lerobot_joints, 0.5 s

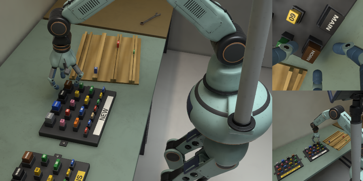R joints -14 36 84 -4 51 16, 543 132 65, 1 -2 -100, 100 0 1, 62, tips 0 -43 147, 32 18 147, -32 18 148. Torso joints 273. Base. Camera 150 1034 864, 10 -75 -65, -98 -19 7
{"j1.pos": -13.8, "j2.pos": 36.2, "j3.pos": 84.5, "j4.pos": -3.9, "j5.pos": 51.1, "j6.pos": 16.1, "grip.pos": 43, "thumb_x.pos": 0.0, "thumb_y.pos": -43.5, "thumb_z.pos": 146.7, "index_x.pos": 31.7, "index_y.pos": 18.2, "index_z.pos": 147.5, "middle_x.pos": -31.7, "middle_y.pos": 17.9, "middle_z.pos": 147.7, "t1.pos": 273.0, "forward.pos": 0.0, "left.pos": 0.0, "turn_left.pos": 0.0}

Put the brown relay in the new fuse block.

{"j1.pos": -17.2, "j2.pos": 30.5, "j3.pos": 86.1, "j4.pos": -4.3, "j5.pos": 55.3, "j6.pos": 19.4, "grip.pos": 100, "thumb_x.pos": 0.0, "thumb_y.pos": -82.5, "thumb_z.pos": 146.2, "index_x.pos": 71.5, "index_y.pos": 40.6, "index_z.pos": 146.6, "middle_x.pos": -71.5, "middle_y.pos": 41.3, "middle_z.pos": 146.9, "t1.pos": 273.1, "forward.pos": -0.1, "left.pos": -0.1, "turn_left.pos": 0.0}
